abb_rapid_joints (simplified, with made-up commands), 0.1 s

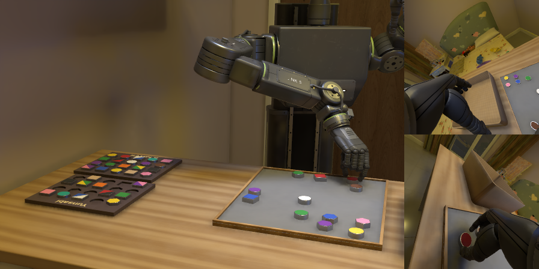R joints 93 27 -112 126 40 -66 88, 417 7 30, 0 0 -100, 89 46 0, 21, tips 12 16 104, 13 62 105, 6 37 62, -9 33 56, -18 33 50. L joints 145 24 -115 96 106 -71 65, 510 56 373, 0 0 -100, -100 0 0, 81, tips 13 10 103, 18 -89 104, 3 -90 105, -11 -90 102, -24 -88 86. Torso joints 621. Base. Camera 1631 -427 415, -97 5 -23, 5 100 1
T_ROB_R: MoveAbsJ [92.8,26.6,-112.1,126.0,40.0,-65.7,87.9], v10, fine, tool0;
T_ROB_R: g_MoveTo 21.1;
T_ROB_R: Set_thumb [12.5,15.8,104.3];
T_ROB_R: Set_index [13.1,62.1,104.9];
T_ROB_R: Set_middle [5.7,36.9,62.1];
T_ROB_R: Set_ring [-8.5,33.3,55.7];
T_ROB_R: Set_little [-18.2,33.0,50.0];
T_ROB_L: MoveAbsJ [145.5,23.9,-115.4,95.6,105.9,-71.5,65.4], v10, fine, tool0;
T_ROB_L: g_MoveTo 80.6;
T_ROB_L: Set_thumb [12.7,10.3,103.3];
T_ROB_L: Set_index [17.7,-89.0,104.3];
T_ROB_L: Set_middle [3.3,-89.5,105.2];
T_ROB_L: Set_ring [-10.5,-90.1,102.1];
T_ROB_L: Set_little [-23.6,-87.9,85.7];
Set_torso [620.6];
Set_base [0.0,0.0,0.0];

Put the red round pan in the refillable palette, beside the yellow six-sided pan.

T_ROB_R: MoveAbsJ [91.8,26.4,-112.6,125.5,38.7,-65.4,88.1], v40, fine, tool0;
T_ROB_R: g_MoveTo 15.1;
T_ROB_R: Set_thumb [13.2,20.2,104.3];
T_ROB_R: Set_index [13.1,59.4,104.9];
T_ROB_R: Set_middle [5.7,37.1,61.3];
T_ROB_R: Set_ring [-8.6,33.3,54.7];
T_ROB_R: Set_little [-17.6,33.0,49.0];
